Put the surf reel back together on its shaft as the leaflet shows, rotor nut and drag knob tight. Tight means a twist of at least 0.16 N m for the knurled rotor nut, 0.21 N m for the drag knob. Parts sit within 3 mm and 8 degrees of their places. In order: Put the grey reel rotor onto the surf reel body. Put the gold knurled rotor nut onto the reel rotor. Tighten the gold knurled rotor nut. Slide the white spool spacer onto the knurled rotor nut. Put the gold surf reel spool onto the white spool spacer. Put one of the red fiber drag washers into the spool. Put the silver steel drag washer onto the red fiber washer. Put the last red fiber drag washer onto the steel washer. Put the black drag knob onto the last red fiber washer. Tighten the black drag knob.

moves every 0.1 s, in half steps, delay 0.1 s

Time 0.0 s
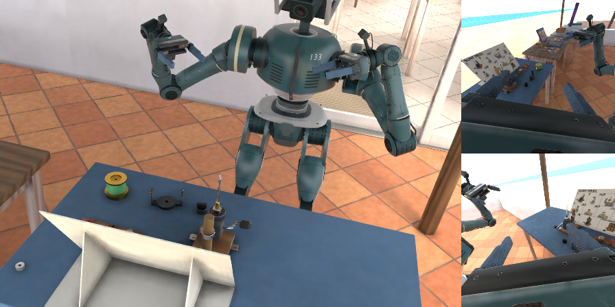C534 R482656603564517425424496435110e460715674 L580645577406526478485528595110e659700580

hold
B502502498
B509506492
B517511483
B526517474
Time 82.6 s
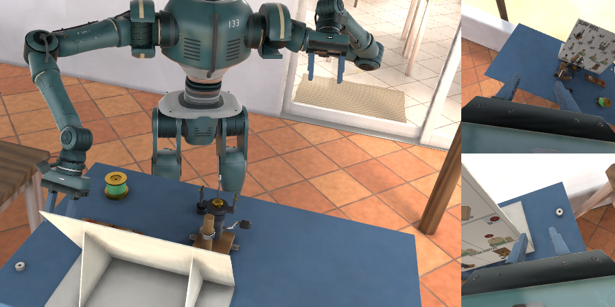C534 R410714468484584448405501530044e385634555 L578637545495570429400500507068e629644620

R420552458496470500500
R422550459497472501500
R437538464497478501500
R455526474496484500500
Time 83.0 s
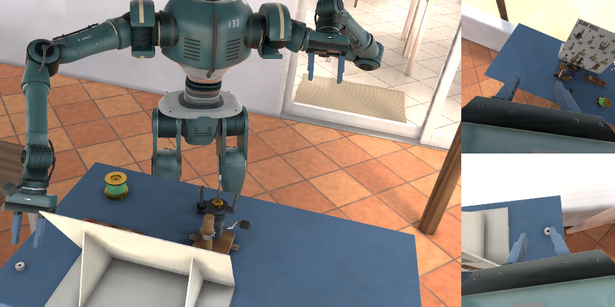C534 R392724459495583444400500509044e386641555 L578637545495570429400500507068e629644620

R477514487
hold
hold
hold
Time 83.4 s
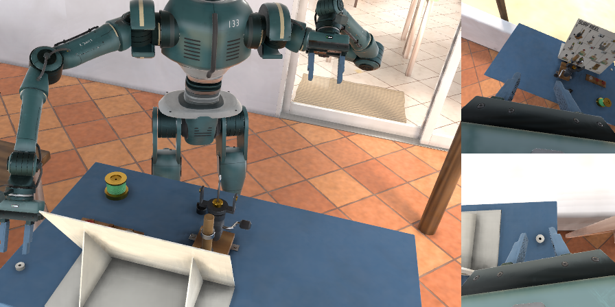C534 R388727457498582443400500504044e387646554 L578637545495570429400500507068e629644620

hold
R503534499
R504564500
R504564501
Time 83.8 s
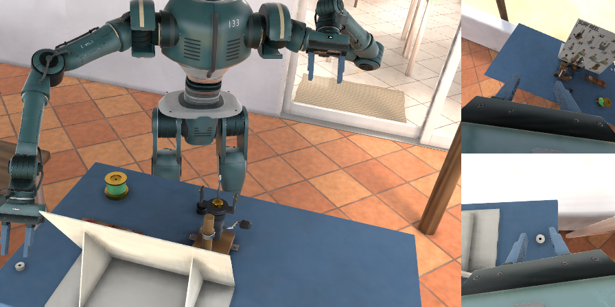C534 R388732457498582443400500504044e388647553 L578637546495570429400500507068e629644620

R502542501
R502522501
hold
hold
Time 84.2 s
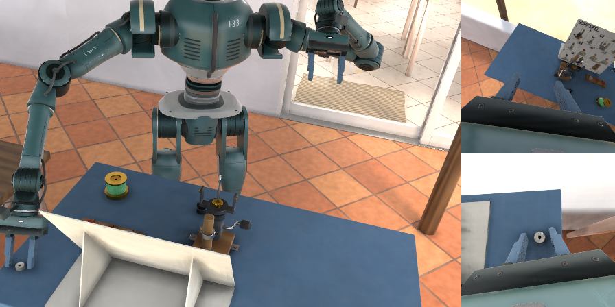C534 R389740457498582443400500504044e393654552 L578637545495570429400500507068e629644620

hold
R497502501
R497506501
R500508500
R503510499
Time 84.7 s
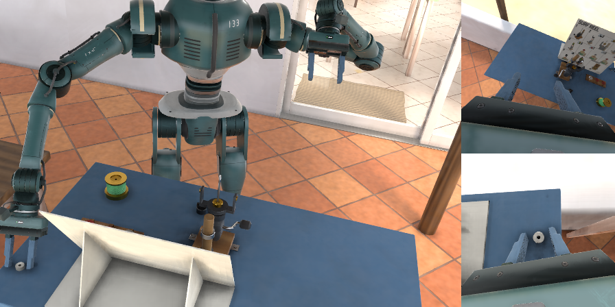C534 R389740457498582443400500504044e393655552 L578637545495570429400500507068e629644620

R500510500
R500500500
hold
hold
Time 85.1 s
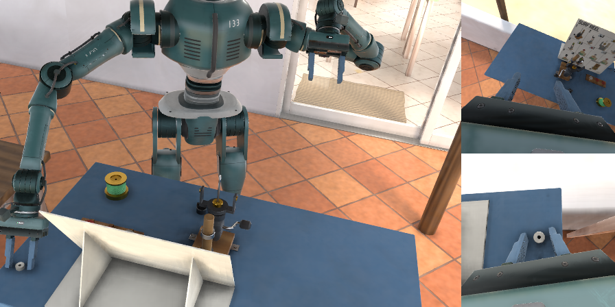C534 R389741457498582443400500504044e393655551 L578637545495570429400500507068e629644620

hold
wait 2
R500498500
hold
R500498500
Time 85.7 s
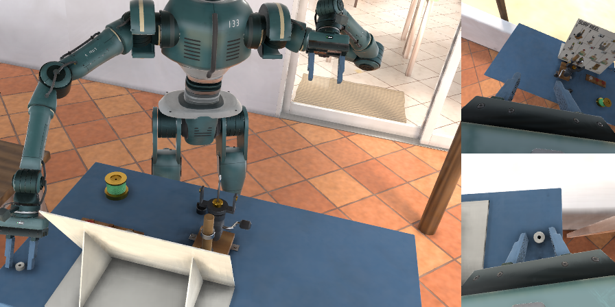C534 R389740457498582443400500504044e393655551 L578637545495570429400500507068e629644620

hold
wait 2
R500500500500498500460
R500500500500498500460
R500500500500500500460
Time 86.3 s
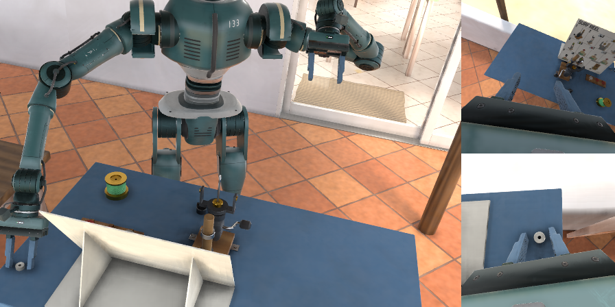C534 R389740457498582443400500503038e393655552 L578637545495570429400500507068e629644620

R500500500500500500466
hold
hold
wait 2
R500474500
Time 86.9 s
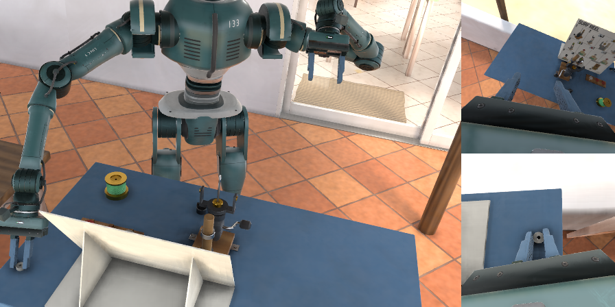C534 R389740457498582443400500503020e393655552 L578637545495570429400500507068e629644620

R504448501
R523428511500494500500
R547426523500486500500
R563430531501480498500
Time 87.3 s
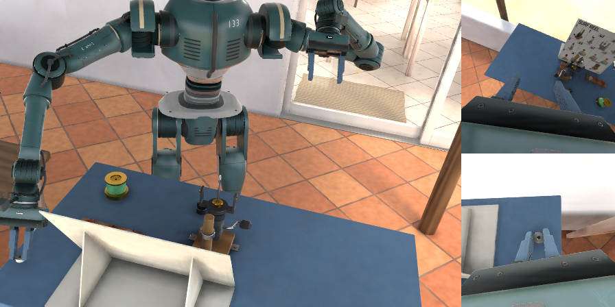C534 R391731458499582442400500502020e388647554 L578637545495570429400500507068e629644620

R574438536501478498500
R580440538500476500500
R582442538500476500500
R582444538501476498500
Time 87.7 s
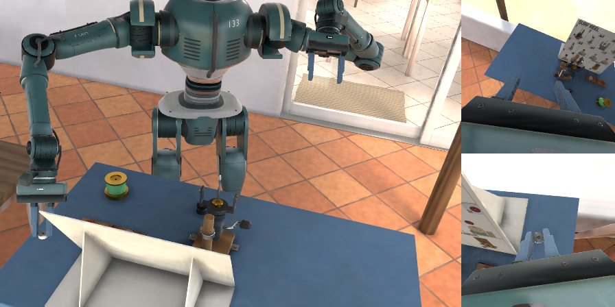C534 R406717465508582443401500486020e380638560 L578637545495570429400500507068e629644620

R582444537503476499500
R585446535502476501500e493480506
R588450534500476500500e502480501
R591456531501476498500e504484495
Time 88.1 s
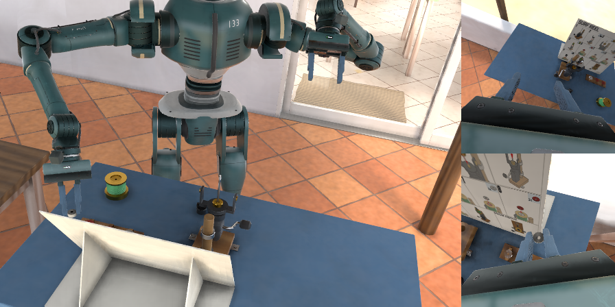C534 R423705473517582445405500469020e378634564 L578637545495571429400500507068e629644620

R593460530501476498500e512486485
R597462527500476500500
R597464527500476500500
R595464526500476500500
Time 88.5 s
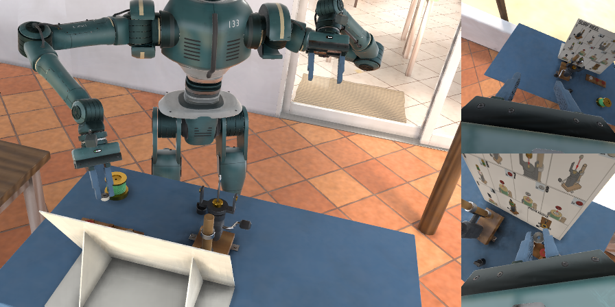C534 R443696480527582449412500453020e380631561 L578637545495570429400500507068e629644620

R595466526500476500500
R597466525501476498500e535478466
R597466525501476498500
R595466526500478500500
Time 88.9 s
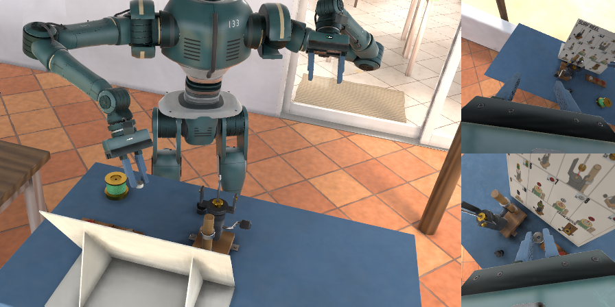C534 R464688485536582455421500438020e386628554 L578637545496570429400500507068e629644620

R594466528500478500500
R595466526501476498500
R597464527501476498500
R595466526500476500500e558478467
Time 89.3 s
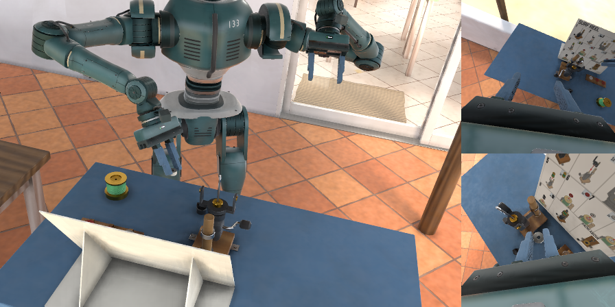C534 R485681491543582462433500426020e396624547 L578637545496570429400500507068e629644620

R589470524500478500500
R567492516500484500500
R539516505
R518518498499498497500
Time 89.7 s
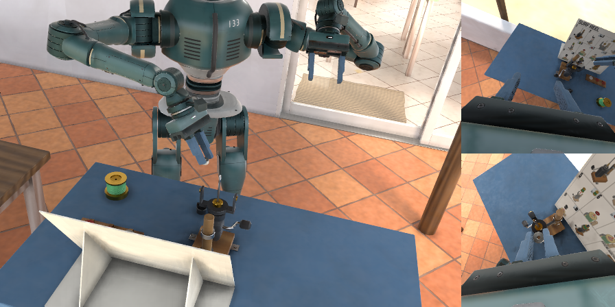C534 R503675496548582469445500416020e408621540 L579637545495570429400500507068e629644620

hold
R500500500500500500500
hold
hold
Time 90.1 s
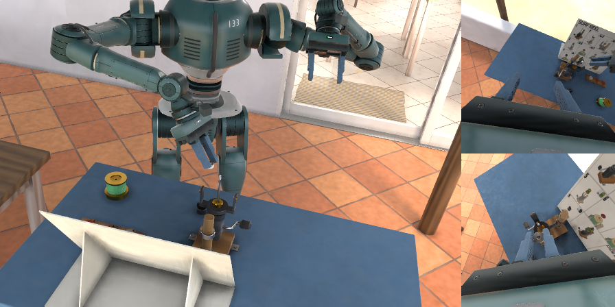C534 R506678496549582469446500416020e409622539 L578637545495570429400500507068e629644620

R521500485
R541502473
R539510477
R523516485
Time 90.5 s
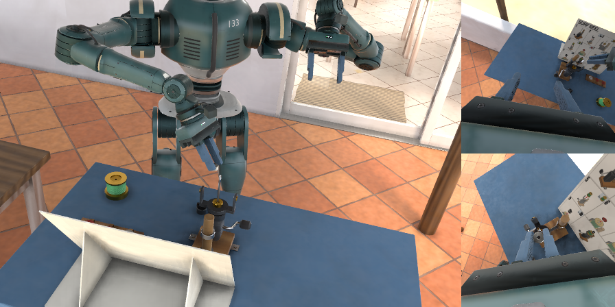C534 R510678493548582469446500416020e414623537 L578637545496570429400500507068e629644620

R509512493
hold
hold
hold
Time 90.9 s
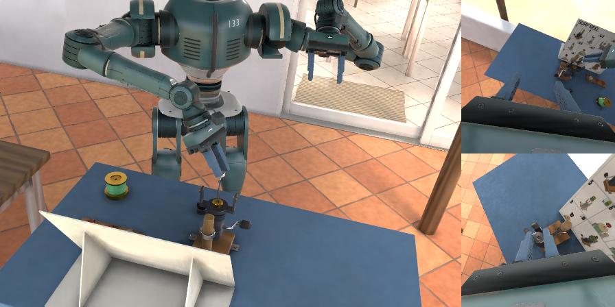C534 R513680491548582469446500416020e418624536 L578637545495570429400500507068e629644620

R498502499
R498506499
R498510499
R499512502
R499512502
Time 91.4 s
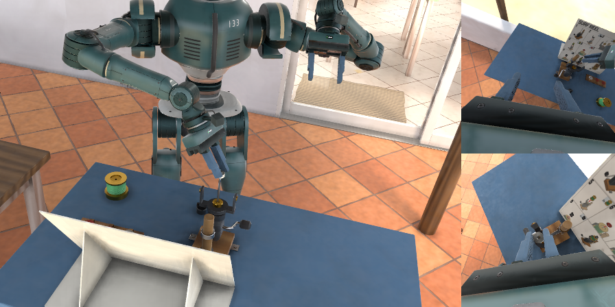C534 R513681491548582469446500416020e418624536 L578637545495570429400500507068e629644620

R499510502
R500508500
hold
hold
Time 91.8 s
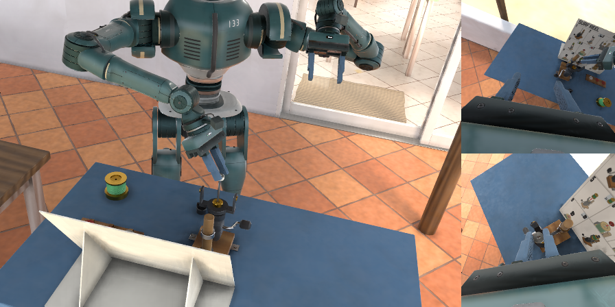C534 R513683491548582469446500416020e418626536 L578637545495570429400500507068e629644620

hold
R500536500
R500572500e509528495
R500590500e513534494
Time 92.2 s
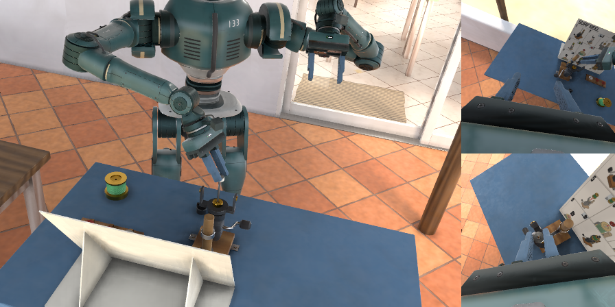C534 R513686491548582469446500416020e418627535 L578637546495570429400500507068e629644620

R500584500 Le499500497
R499552502
R499516502
hold
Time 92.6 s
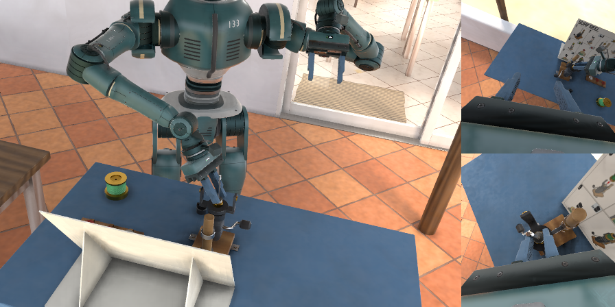C534 R513702491549582469446500416020e420633534 L578637545495570429400500507068e629644620

hold
R500502500500500500510
R500502500500500500509
hold
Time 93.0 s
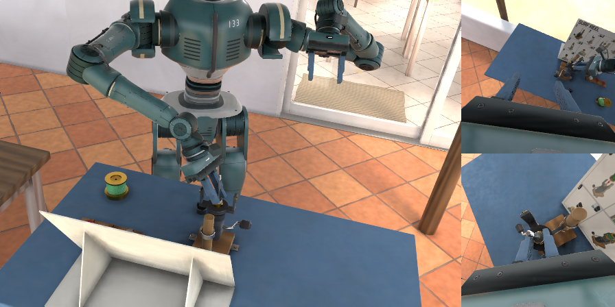C534 R513702491549582469446500416022e420633534 L578637545495570429400500507068e629644620

hold
hold
hold
R500472500500500500540
R500442500500500500540
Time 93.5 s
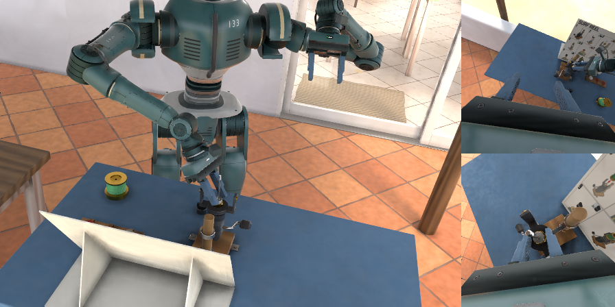C534 R513702491548582469446500416029e420633534 L578637545495570429400500507068e629644620

R497416501500500500540
R489408506502500501540
R463430522502504501540
R434468536501510503500
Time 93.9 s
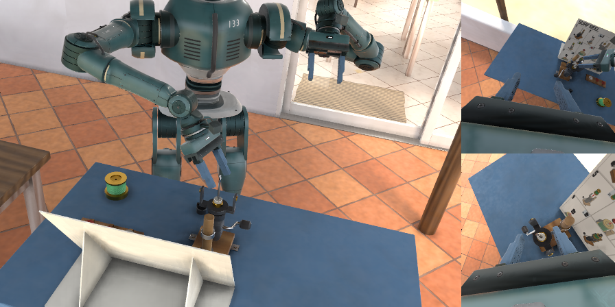C534 R511684492548582469446500416063e417626536 L579637545495570429400500507068e629644620

R417506547501512503500
R414530550502514501500
R413542552504514501500
R413544552503512503500
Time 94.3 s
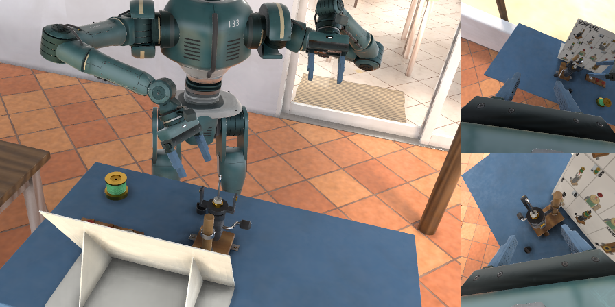C534 R494687502544583465438500422090e402624543 L578637545495570429400500507068e629644620

R413542552503512503500e433516551
R414542550503512503500e435518556
R414542550503514503500e432522564
R413542552503514503500e436522569
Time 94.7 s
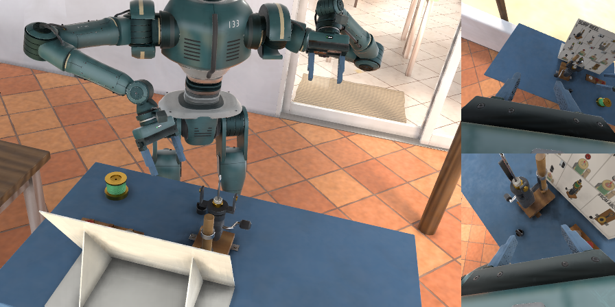C534 R475696513540584463431500428090e386629554 L578637545495570429400500507068e629645620

R413540552501512503500
R413542552501512503500
R414542550503512503500
R414542550504514501500
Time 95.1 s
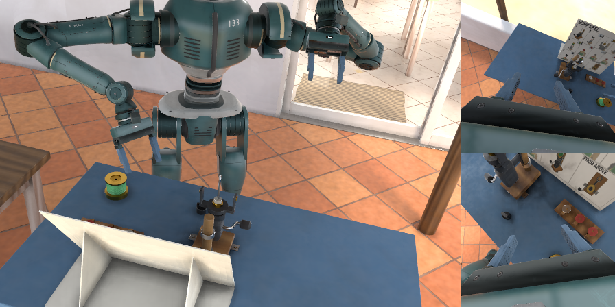C534 R456705525534585460424500435090e373634572 L578637545495570429400500507068e629644620

R416542551504514501500
R418538550503512503500
R430532541501510503500
R450524530501508503500
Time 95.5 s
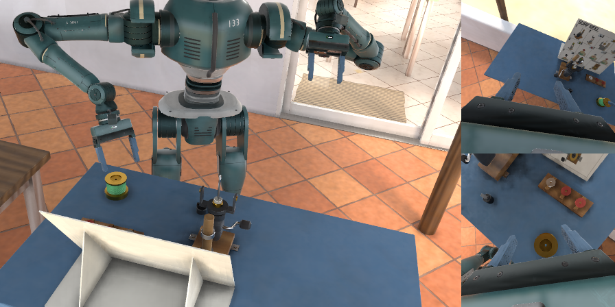C534 R438713535529586459418500442090e364637594 L578637545495570429400500507068e629644620

R474512516
hold
hold
R501500498
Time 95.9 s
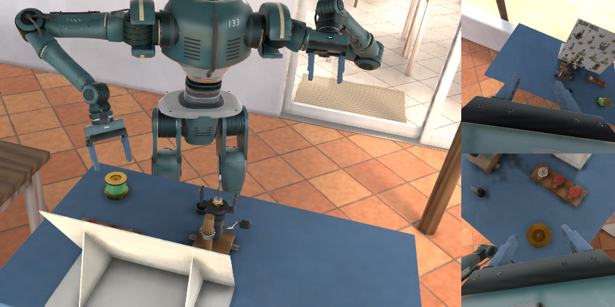C534 R433716538528587458417500444090e363636602 L578637545495570429400500507068e629644620

hold
hold
R504536500
R509568499
R508568501501500498500
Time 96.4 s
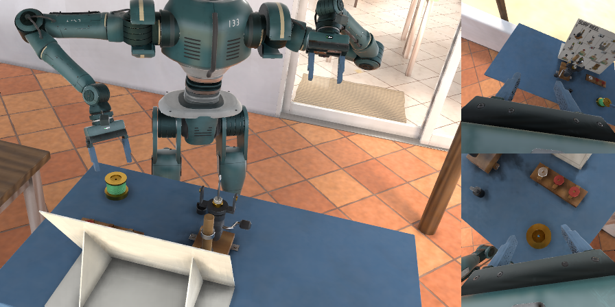C534 R434718538528587458417500444090e363637599 L578637546495570429400500507068e629644620

R504548501
R499526504
hold
R500500500
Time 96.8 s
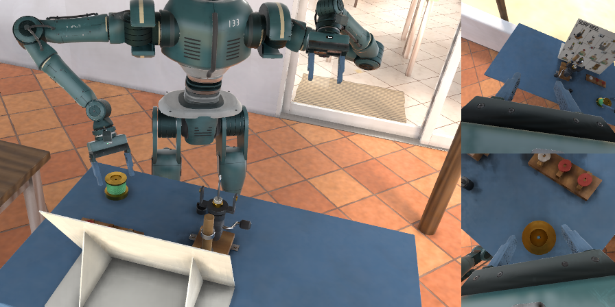C534 R435729538528586458417500444090e365638590 L578637545495570429400500507068e629644620

hold
R501500498500500500460
R500500500500500500460
R500500500500500500460
R500500500500500500460
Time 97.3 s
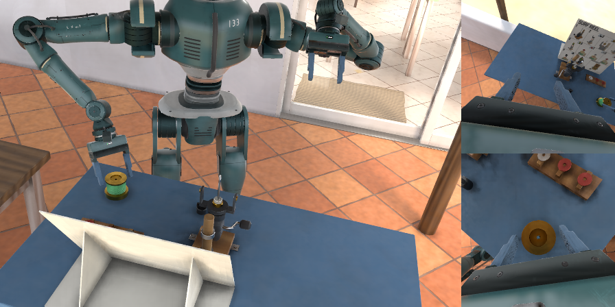C534 R435730538528586459417500444077e365638590 L578637545495570429400500507068e629644620

R500500500500500500460
R500500500500500500490
R500500500500500500490
R500500500500500500490
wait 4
R500472500
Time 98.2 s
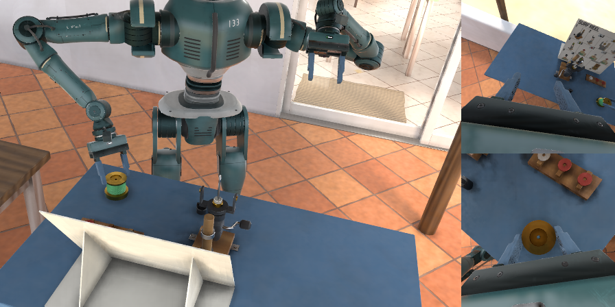C534 R435729538528586458417500444065e365638590 L578637545495570429400500507068e629644620

R505444498
R527426487
R549420474
R567426466
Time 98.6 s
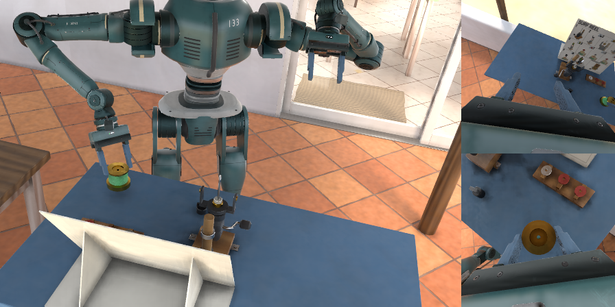C534 R438717537528587458417500445065e364637594 L578637546496570429400500507068e629644620

R577434463
R580434460
R580434460
R580434460
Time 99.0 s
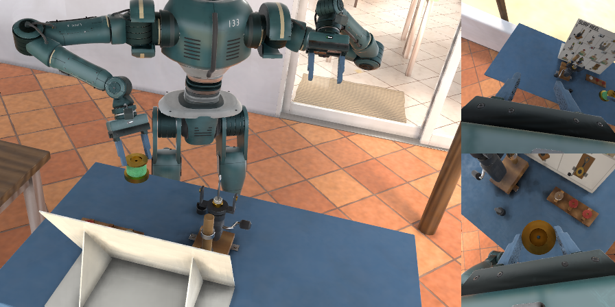C534 R454702529528587459417500444065e369636578 L578637545496570429400500507068e629644620

R580436460
R579436462
R579434462
R579434462
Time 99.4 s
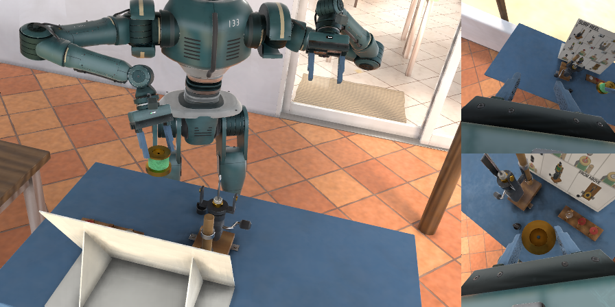C534 R471688520528587459417500445065e381631559 L578637545496570429400500507068e629644620

R579436462
R580436460
R580434460e575458456
R577434462
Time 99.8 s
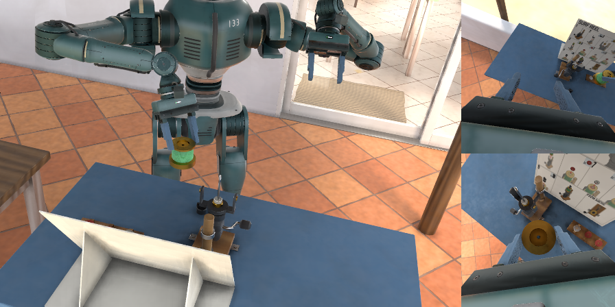C534 R489675512528587459417501445065e397624546 L578637545496570429400501507068e629644620

R575440463
R557470471
R535502477
R513512488
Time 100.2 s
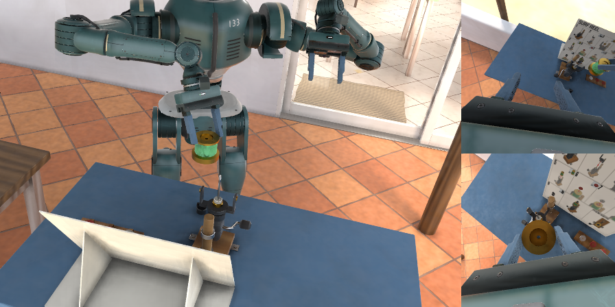C534 R503665505528587459417500445065e412617539 L579637545496570429400500507068e629644620

R501506496
hold
hold
R514500480
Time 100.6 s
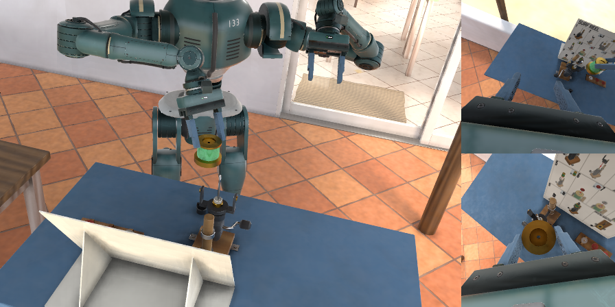C534 R504667504528586458417500445065e414618538 L578637545495570429400500507068e629644620

R526500461
R533500453
R533502455
R525506463
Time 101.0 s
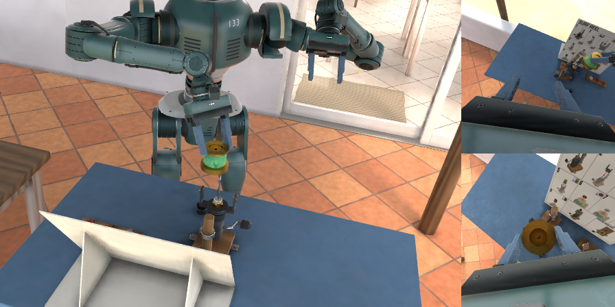C534 R509667496528587459417500444065e420619536 L579637545496571429400500507068e629644620

R517508472
R508506486
R503502497
hold
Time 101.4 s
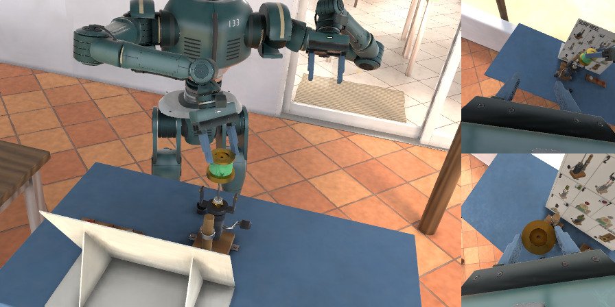C534 R512669491528587458417500444065e425620535 L578637545496570429400500507068e629644620

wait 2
R500502500
R500506500
R500510500
R499510502
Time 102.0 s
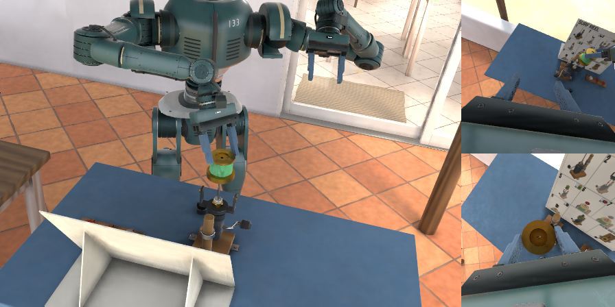C534 R512669491528586458417500445065e425621535 L578637545495570429400500507068e629644620

R499510502
R498510499
hold
hold
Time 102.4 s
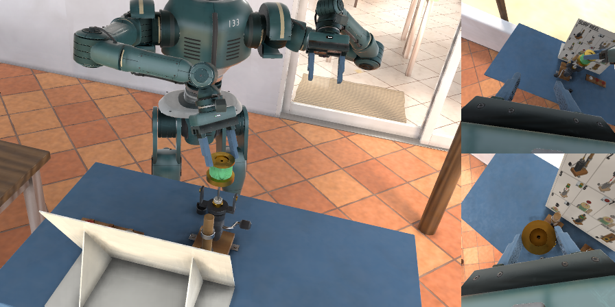C534 R512672491528586458417500444065e425622534 L578637545495570429400500507068e629644620

hold
R499530502e503504499
R499564502
R499580502
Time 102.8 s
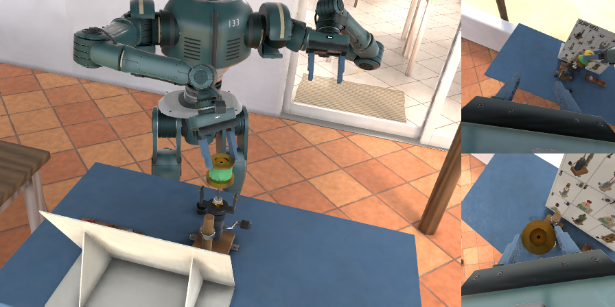C534 R512674491528586458417500445065e425622534 L578637545495570429400500507068e629644620

R502572501
R502542501
R499514502
hold
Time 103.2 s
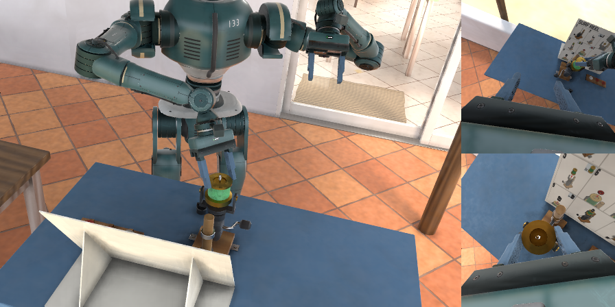C534 R512688491528586458417500445065e426629533 L578637545495571429400500507068e629644620

hold
hold
R500502500502502501512
hold
R500500500500500500500
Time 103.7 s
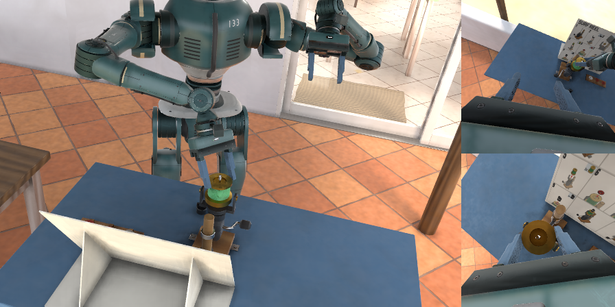C534 R512688491528586458417500445068e425629533 L578637545495570429400500507068e629644620

hold
hold
hold
R501474498500500500475
R494452498
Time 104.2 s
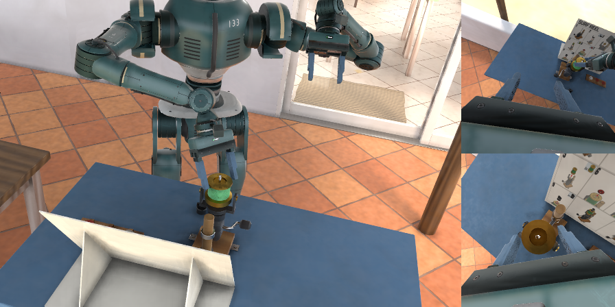C534 R512688491528586458417500445077e425629533 L578637545495570429400500507068e629644620

R466448499500504500500
R435460500498508499500
R414488501498512499500
R408518500498512499500e425506526
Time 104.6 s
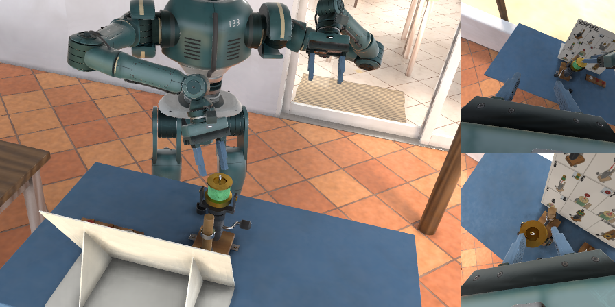C534 R505679491527586457415500447052e419625536 L579637545495570429400500507068e629644620

R412542500498512499500e429516528
R416554499498512499500e437522529
R420562501498512499500e443524529
R420562501498512499500
